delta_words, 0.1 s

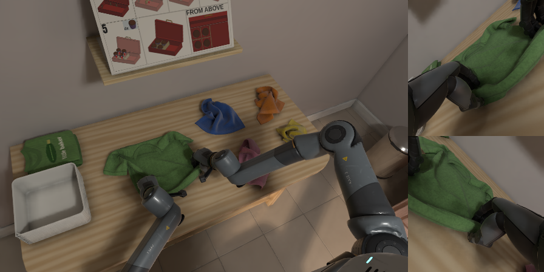R 77 970 532, 0 100 0, -56 0 83, 28, tips 17 25 123, 25 69 124, 6 70 124, -14 68 121. L -97 970 416, -1 100 2, 45 2 -89, 31, tips 17 -23 124, 26 -71 125, 6 -71 125, -14 -68 121. Base. Camera 1757, 8 81 58, 100 -10 0

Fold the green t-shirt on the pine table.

R down 5 tipnear 1 open 1t500500500i500500500m500499500r500501500 L down 7 tipaway 0 close 25t502481496i499510498m500505499r501502500 B500500500
